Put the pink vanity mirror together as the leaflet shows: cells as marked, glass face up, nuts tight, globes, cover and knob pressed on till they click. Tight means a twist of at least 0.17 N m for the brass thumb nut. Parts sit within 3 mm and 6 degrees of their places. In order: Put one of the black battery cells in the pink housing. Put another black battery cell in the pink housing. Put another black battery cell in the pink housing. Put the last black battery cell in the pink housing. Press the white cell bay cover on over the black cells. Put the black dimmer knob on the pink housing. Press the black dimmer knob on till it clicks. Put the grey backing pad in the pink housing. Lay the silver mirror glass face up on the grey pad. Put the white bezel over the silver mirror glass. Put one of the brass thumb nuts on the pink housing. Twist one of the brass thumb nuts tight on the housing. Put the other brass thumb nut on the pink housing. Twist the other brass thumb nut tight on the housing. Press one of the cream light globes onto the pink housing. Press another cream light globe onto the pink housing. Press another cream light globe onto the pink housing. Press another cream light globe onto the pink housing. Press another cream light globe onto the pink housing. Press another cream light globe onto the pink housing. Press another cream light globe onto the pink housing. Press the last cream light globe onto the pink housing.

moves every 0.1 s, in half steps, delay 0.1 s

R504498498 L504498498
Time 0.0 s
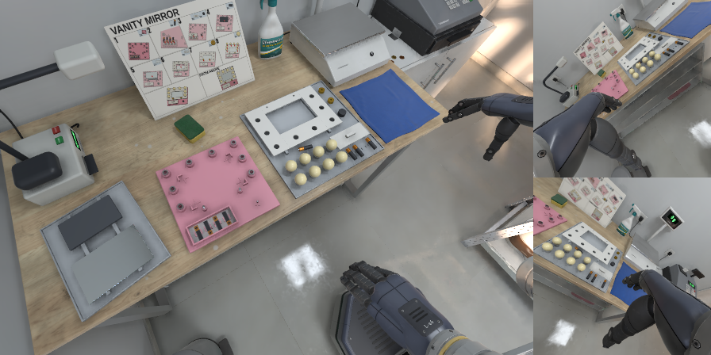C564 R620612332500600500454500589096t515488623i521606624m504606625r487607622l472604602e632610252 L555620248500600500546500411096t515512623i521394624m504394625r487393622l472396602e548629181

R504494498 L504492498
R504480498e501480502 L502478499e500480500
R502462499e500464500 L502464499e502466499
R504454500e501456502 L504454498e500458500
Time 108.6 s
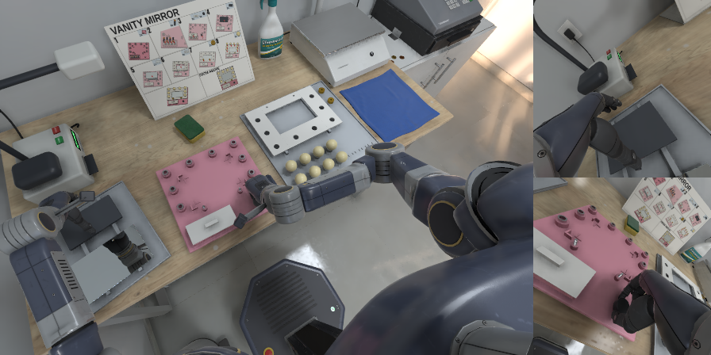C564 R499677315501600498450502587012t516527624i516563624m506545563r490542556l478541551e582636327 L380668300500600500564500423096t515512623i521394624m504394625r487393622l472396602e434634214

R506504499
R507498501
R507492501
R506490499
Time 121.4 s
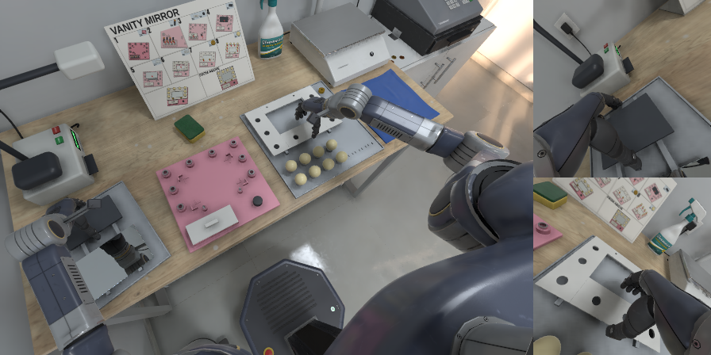C564 R540669381496600498448500586075t515502625i521592625m504592625r487593621l473593608e626619322 L380675298500600501565500424096t515512623i523394624m506394625r490460566l479461560e438637212

hold
L501498497
R499498498 Lt500496501i500507501m500504500
Lt500495501i500508501m500505500
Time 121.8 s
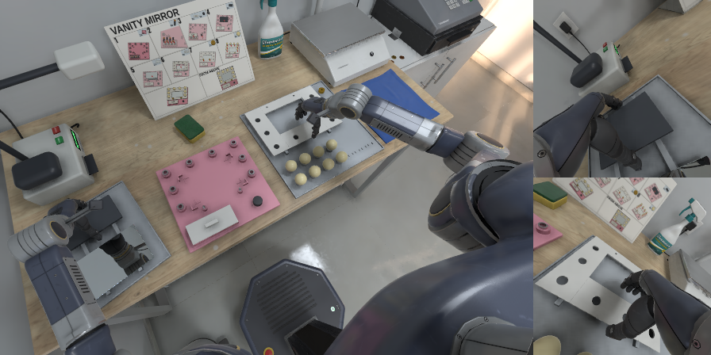C564 R540669381496600498448500586075t515502625i521592625m504592625r487593621l473593608e626619322 L380675298500600501565501424096t515512623i523395624m506394625r490460566l479461560e438638212

Li501507500m500505500
Lt500493500i501505500m500505500
Li500506500m500505500
Lt500499500i500501500m500505500
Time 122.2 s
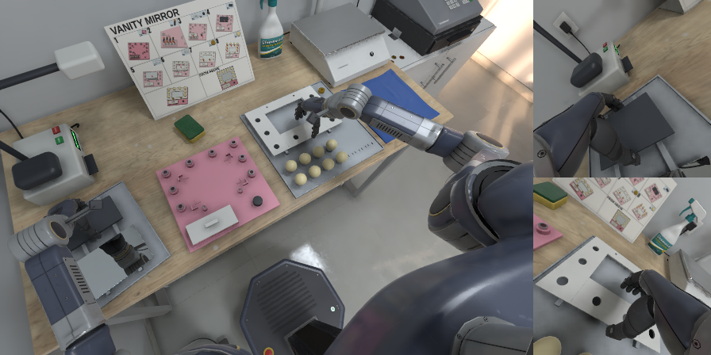C564 R540669381496600498448500586075t515502625i521592625m504592625r487593621l473593608e626619322 L380675298500600501565501424088t515506624i524404625m506401625r490460566l479461560e438638212

Lm500505500
Lt500493501i500504501m500501500
Lt500486502i499505501m500501500r500500499l500500499
Lt500482502i499507501m500503500r500500497l501500497
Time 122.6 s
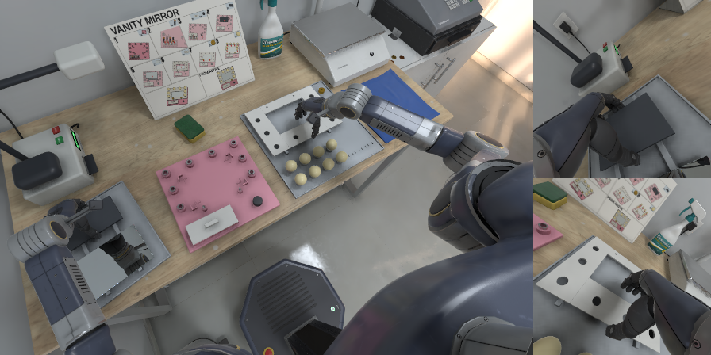C564 R540669381496600498448500586075t515502625i521592625m504592625r487593621l473593608e626619322 L380675298500600501565501424087t515506624i524404625m506403625r490460566l478461560e438638212

Li499509501m500506500
Lt500486501r500500497l501499497
L502496499r500500497
L502484499t501486501r500500497l500500498
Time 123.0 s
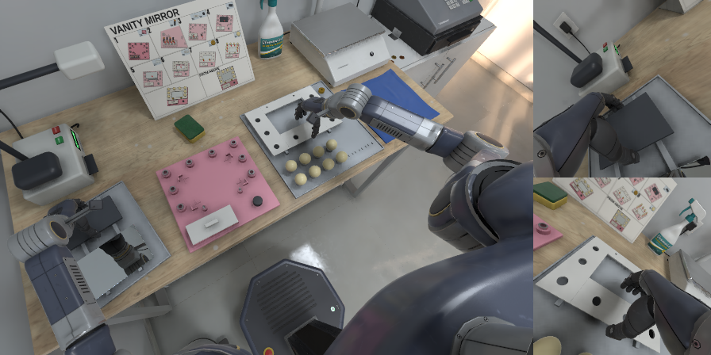C564 R540669381496600498448500586075t515502625i521592625m504592625r487593621l473593608e626619322 L380675298500600501565501424085t515504624i524404625m506403625r490460562l479460556e438638212

L504470500r500500497l500500498
L518458506500502500500
L536454513r500499497l500499498e489490500
L560468524500504500500e497500503
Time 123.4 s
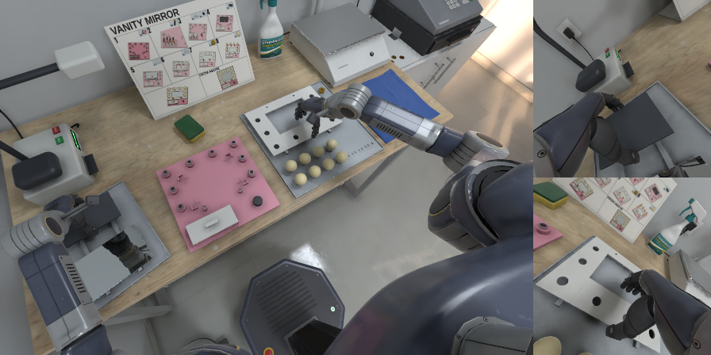C564 R540669381496600498448500586075t515502625i521592625m504592625r487593621l473593608e626619322 L383668299500600501564501423085t515504624i524404625m506403625r490460559l479460554e437637212

L579488532500506500500e509512511
L587498535500506500500r499499499l500499498e515516515
L587502535500504500500e516516517
L585504536499504498500
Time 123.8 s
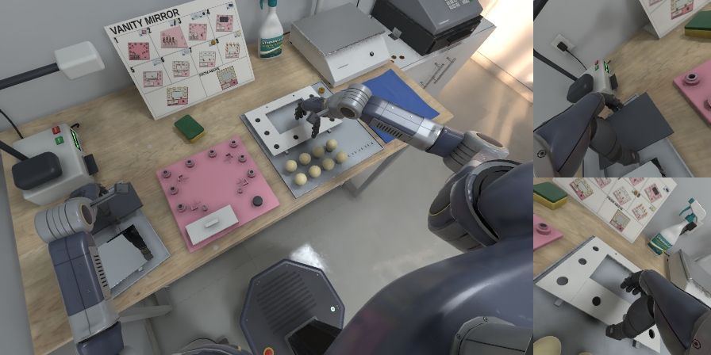C564 R540668381496600498448500586075t515502625i521592625m504592625r487593621l473593608e626619323 L400666306499600501561501421085t515504624i524404625m506403625r490459557l478458551e439638213

R501500497 L585502536499506498500r500498499
L586502533500506500500
L587502535500506500500e509508527
L585502536500506500500e504504529
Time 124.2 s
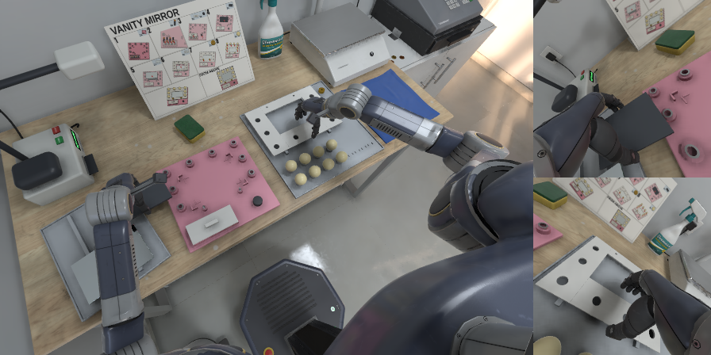C564 R540669381496600498448500586075t515502625i521592625m504592625r487593621l473593608e626619322 L419667314500600500558500419085t515504624i524404625m506403625r490457556l478458551e442642218

L584502534500506500500e505504533
L587502535499506498500e507504536
L587502535499506498500e506502541
L584502534500504500500e505502543
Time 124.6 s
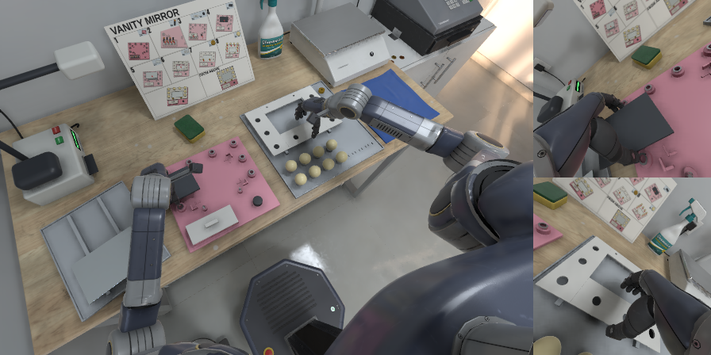C564 R540669381496600498448500586075t515502625i521592625m504592625r487593621l473593608e626619322 L438667322500600500554500416085t515504624i524404625m506403625r490457556l478458551e444643225

L581502533500504500500e506500545
L574500531502506499500e507498543
L566502526e506496541
L555506522500504500500
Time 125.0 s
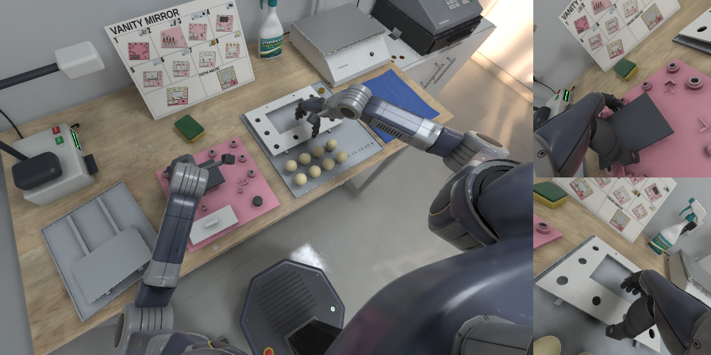C564 R540669381496600498448500586075t515502625i521592625m504592625r487593621l473593608e626619322 L455668329500600500551500414085t515504624i524404625m506403625r490457556l478458551e446643234

L544508516
L527514508
L514518503
L504512500502502499500
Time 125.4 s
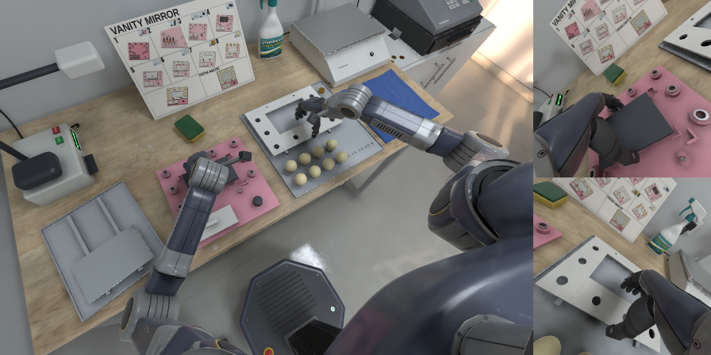C564 R540669382496600498448500586075t515502625i521592625m504592625r487593621l473593608e626619322 L464671333500600500550500413085t515504624i524404625m506403625r490457556l478458551e448643240

hold
hold
hold
L498504496504498505500
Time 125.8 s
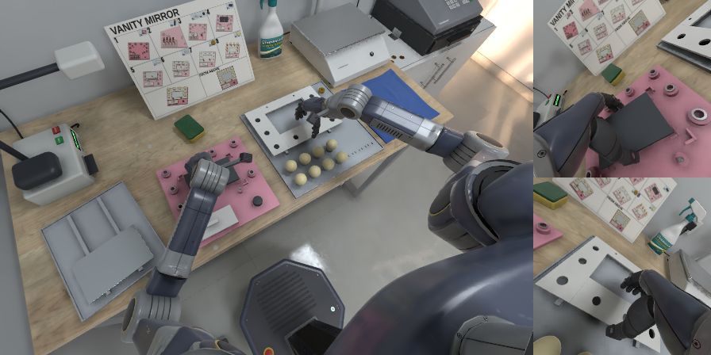C564 R540669381496600498448500586075t515502625i521592625m504592625r487593621l473593608e626619322 L464672333500600500549500413085t515504624i524404625m506403625r490457556l478458551e448644239

L498508496508496508500
L498510496507498506500
L497512497504498505500
L498512496502498504500
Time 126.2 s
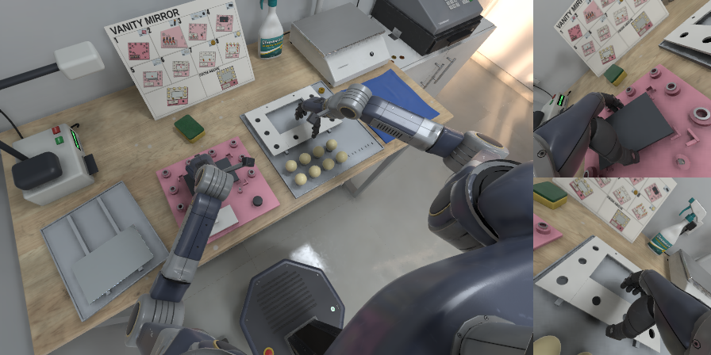C564 R540669381496600498448500586075t515502625i521592625m504592625r487593621l473593608e626619322 L463674333496600505551506414085t515504624i524404625m506403625r490457556l478458551e450646237

L499508498
L503502501
L507500501502500499500
L504500498503500497500
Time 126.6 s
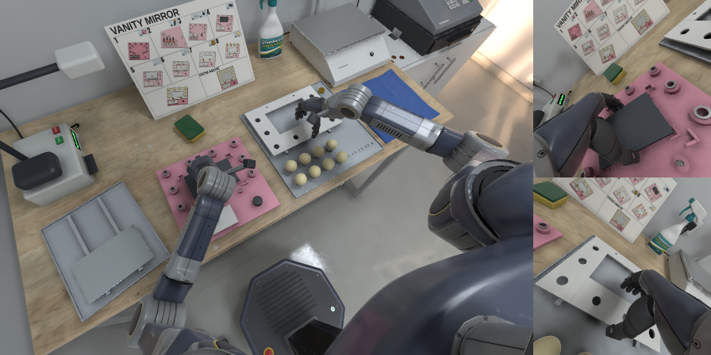C564 R540669381496600498448500586075t515502625i521592625m504592625r487593621l473593608e626619322 L464675333495600505551507414085t515504624i524404625m506403625r490457556l478458551e451646237

L500502496504500494500
L501502493
L501500491
L499502494495500498500
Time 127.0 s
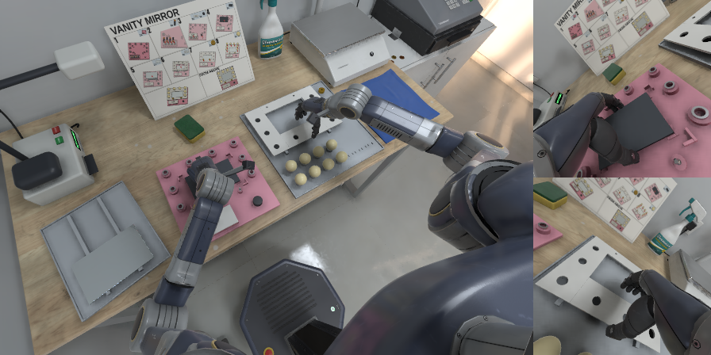C564 R540669381496600498448500586075t515502625i521592625m504592625r487593621l473593608e626619322 L464676333498600507551507415085t515504624i524404625m506403625r490457556l478458551e452647235

L499504498489500494500
L500502500
L499500498
hold
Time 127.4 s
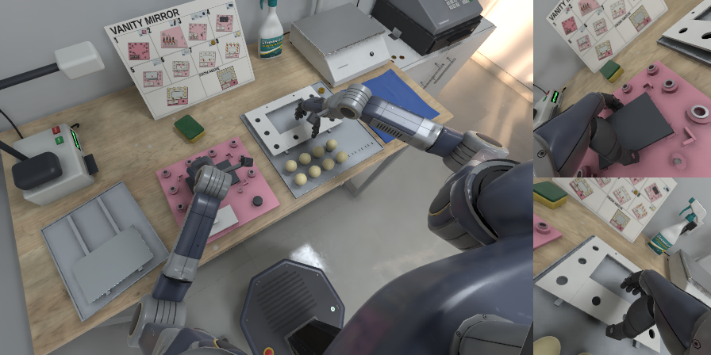C564 R540669382496600498448500586075t515502625i521592625m504592625r487593621l473593608e626619322 L464677333500600502551502414085t515503624i524403625m506403625r490457556l478458551e451646237

L499500498500500500500
L499500498
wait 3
Lt500493501i500505501m500503501
Lt499500500i500500501m500500501
Lt500501500i500498500m500498500
Lt500502500i500497500m500497500
Lt500503500i500497499m500496499
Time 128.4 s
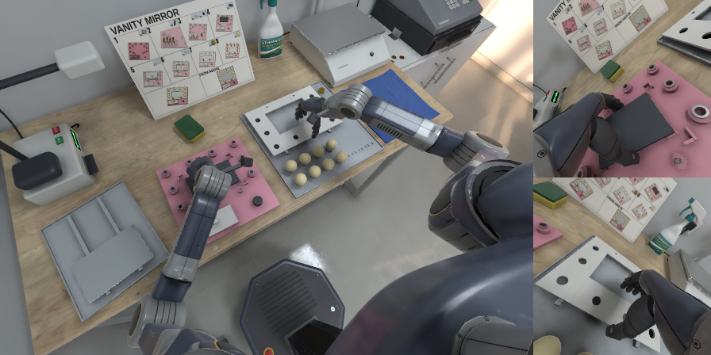C564 R540669381496600498448500586075t515502625i521592625m504592625r487593621l473593608e626619322 L464677333500600502551502414088t515505624i524402625m506402625r490457556l478458551e451646237

Lt500507499i500495500m500492500r500501502l500501501
Li500495499m500492500r500500504l501503503
Li500496499m500496500r500501504l500501504
Lr500503504l500501503
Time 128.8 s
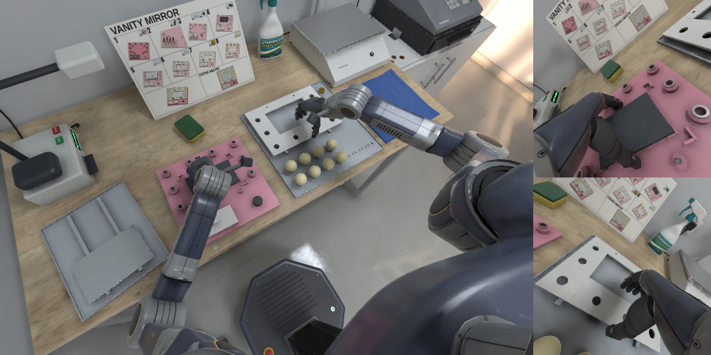C564 R540669381496600498448500586075t515502625i521592625m504592625r487593621l473593608e626619322 L464677333500600502551501414096t515512623i524395625m506394625r490457558l478460552e451646237

Li500497499r500503504l500501505
Lm500501500r500501505
Ll501500504
Lr500500502
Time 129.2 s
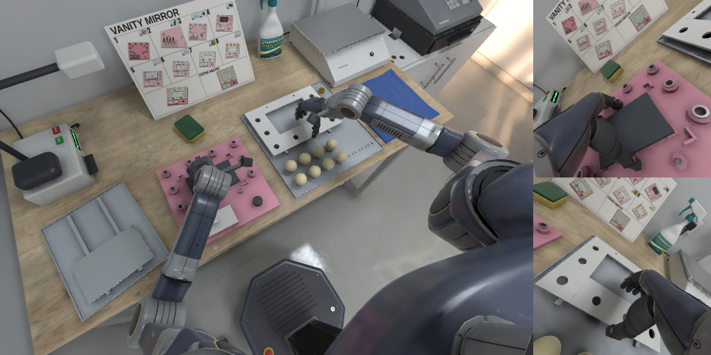C564 R540669381496600498448500586075t515502625i521592625m504592625r487593621l473593608e626619322 L464677333500600502551501414096t515513623i524396625m506393625r490460564l478461558e451646237

Lr500500501
hold
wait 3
L499488498e490490507
L499468498
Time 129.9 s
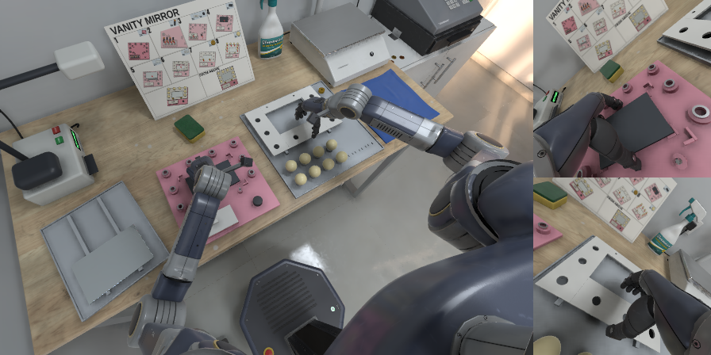C564 R540669381496600498448500586075t515502625i521592625m504592625r487593621l473593608e626619322 L464677333500600502551501414096t515513623i524395625m506394625r490460566l479461560e451646237

L501452497
L501448497
L501458497
hold
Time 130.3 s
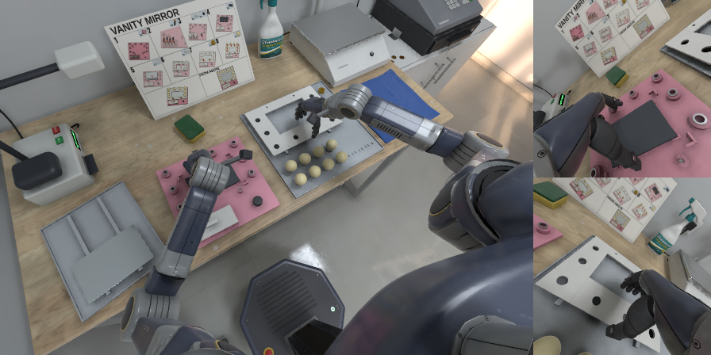C564 R540669381496600498448500586075t515502625i521592625m504592625r487593621l473593608e626619322 L464667333500600502552502414096t515513623i524395625m506394625r490460566l479461560e448643240

L498496496
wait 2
L501500497
hold
Li500498499
Lt501505498i499491496m500496498r500500504l500500501
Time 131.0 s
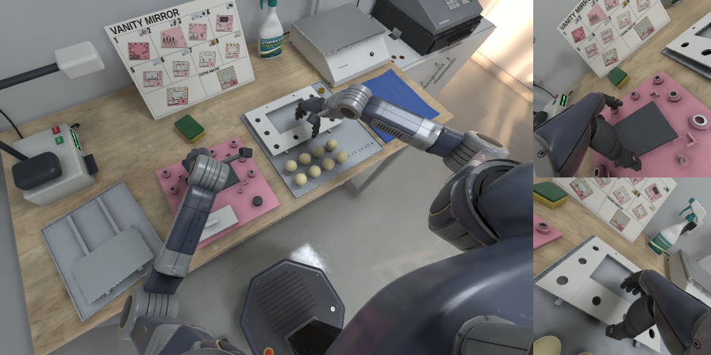C564 R540669381496600498448500586075t515502625i521592625m504592625r487593621l473593608e626619322 L464665333500600502551501414096t515513623i524395625m506394625r490460566l479461560e447643241

Lt500513493i498483490m499488493r498493526l500501512
Lt500519488i498477485m499481488r496461547l497484538
Lt498517488i498484488m498482487r498423536l493443540
Lt499510491i499490491m499489491r499420508l489417509
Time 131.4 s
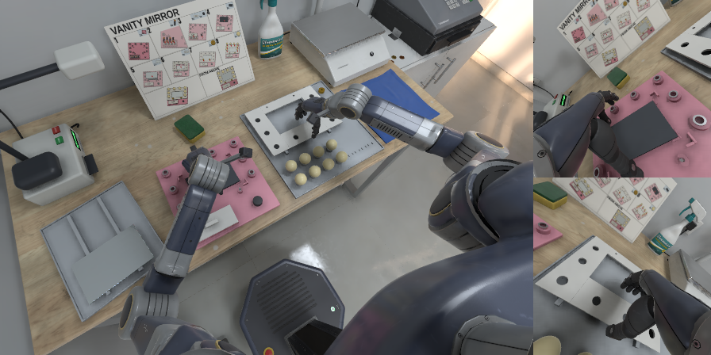C564 R540669381496600498448500586075t515502625i521592625m504592625r487593621l473593608e626619322 L464666333500600502551501414096t515529614i522376613m505378616r490438608l478455590e447643241

Lt501504495m499494494r499450490l491436486
Lt501502497m500497498r500481491l498471480
Lm500499499r500494497
L492498491t500496504i500506505m500505504r500503504l504504504
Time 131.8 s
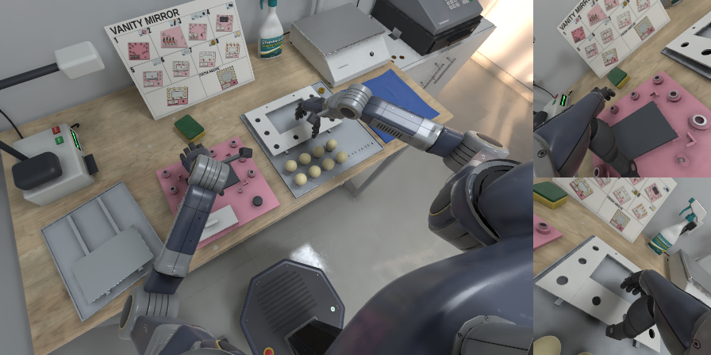C564 R540669381496600498448500586075t515502625i521592625m504592625r487593621l473593608e626619322 L464665333500600502551501414096t515536607i521370607m504369608r488370605l468378587e447643241

L475500472500498500500
L454502448499496498500t500496504i500506505m500505504r500506505e498514444
L434502428501496497500t500497503i500505504m500504504r500506504e503518420
L420502414501494497500t500497503m500504504e517522408
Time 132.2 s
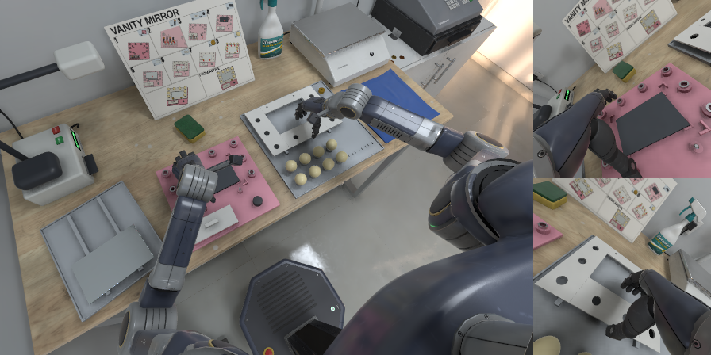C564 R540669382496600498448500586075t515502625i521592625m504592625r487593621l473593608e626619322 L456666325501600502553501415096t515532611i521377613m504375613r488375610l472383593e447645234

L416502410502492499500t500497502e529520409
L418502409500494500500t500498501m500501500e532514417
L417502412499494498500t500498501i500503501m500502500e534510427
L417504412499492498500t500499500i501500500m500501500e533506436
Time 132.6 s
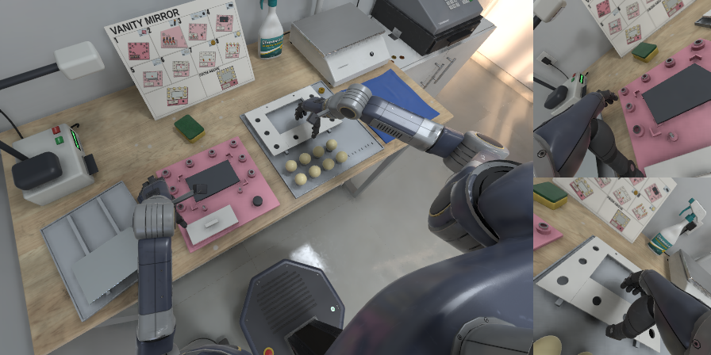C564 R540669381496600498448500586075t515502625i521592625m504592625r487593621l473593608e626619322 L438666306502600503557501418096t515528614i521380615m504379616r488379612l472383593e453649214

L416504410499492498500i500499500m500500501e528500443
L416502410499494498500e521496448
L416502410499494498500e515492454
L422504414499494498500t501500500e509490459
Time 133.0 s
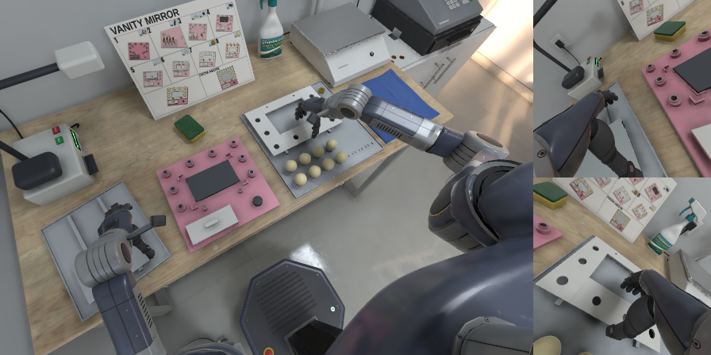C564 R540669381496600498448500586075t515502625i521592625m504592625r487593621l473593608e626619323 L419667287503600503561501421096t514527614i521379615m504379616r488379612l472383593e460650200

L431504425500494500500e503488466
L446508440500494500500
L466516462
L483518481
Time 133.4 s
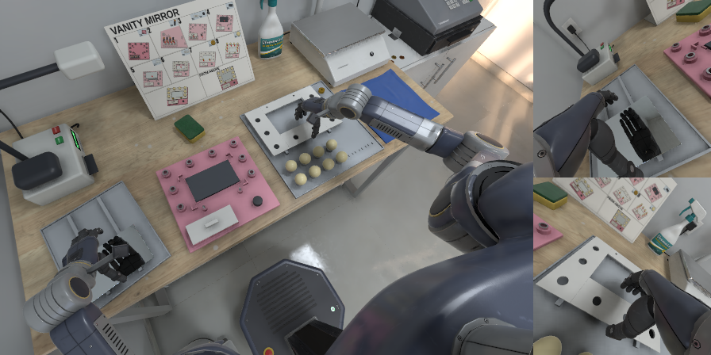C564 R540669381496600498448500586075t515502625i521592625m504592625r487593621l473593608e626619323 L405669272504600504564500423096t515526614i521379615m504379616r488379612l472383593e462648193

hold
hold
hold
hold
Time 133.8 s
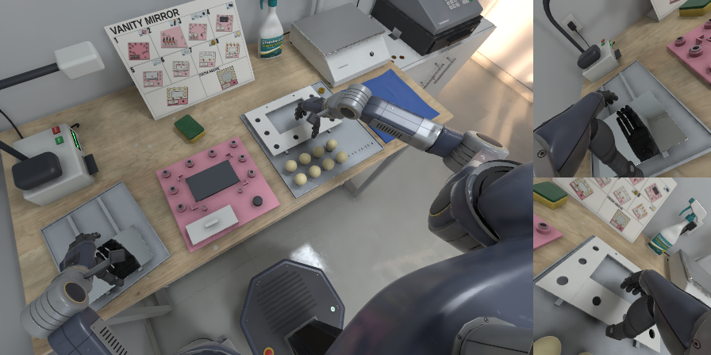C564 R540669381496600498448500586075t515502625i521592625m504592625r487593621l473593608e626619323 L404671271504600503564500424096t515526614i521379615m504379616r488379612l472383593e463648192

L502518499e517512514
L502536499e536524528
L501536497e534524529
L502528499e525516522
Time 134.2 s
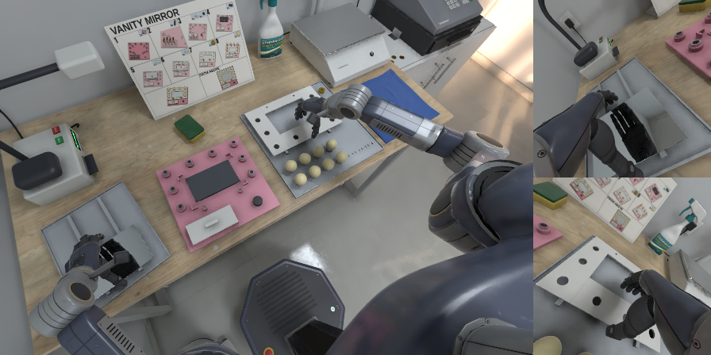C564 R540669381496600498448500586075t515502625i521592625m504592625r487593621l473593608e626619323 L404676271504600504564500424096t515526614i521379615m504379616r488379612l472383593e467651195

L501516497
hold
hold
hold
Lt500494504i500508505m500509506r500508506l500505505
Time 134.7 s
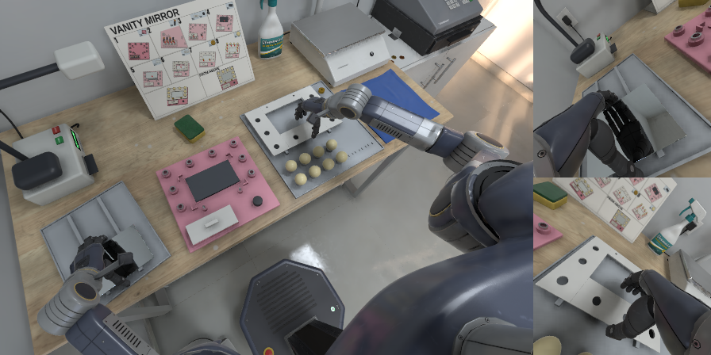C564 R540669381496600498448500586075t515502625i521592625m504592625r487593621l473593608e626619323 L404679271504600503564500424096t515526614i521379615m504379616r488379612l472383593e471653198

Lt500489507m500512507r500511508
Li500508504m500506503r500507505l500505504
Lt500495503i500502501r500506503l500505504
L502500499t500501498i500504501r500503501
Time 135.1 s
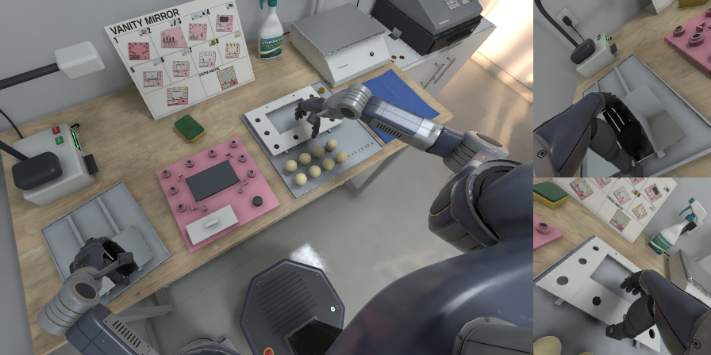C564 R540669381496600498448500586075t515502625i521592625m504592625r487593621l473593608e626619323 L404679271504600504564500424096t515520619i521386619m504387622r488387619l472390599e471653198

Lt500496500i500506503m500503501
Lt500493502i500507503
Lt500492503
Lt500490503i500508503m500505502l500503502
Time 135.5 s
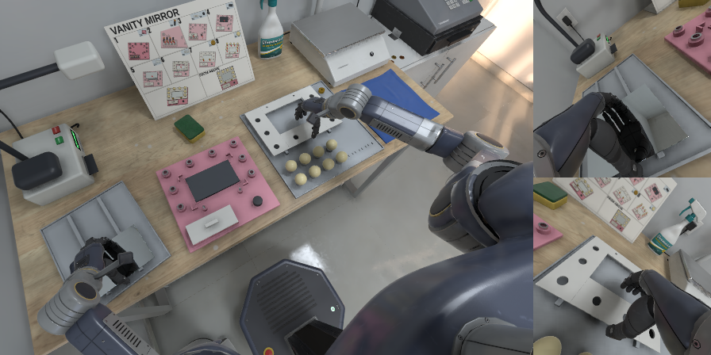C564 R540669381496600498448500586075t515502625i521592625m504592625r487593621l473593608e626619323 L404679271504600504564500424096t515520619i521387620m504388622r488388619l472394601e471653198

Lt500490503i500509504m500506502
Lt499491503i500510504
Lt498492502i500511504r500503501
L502494499
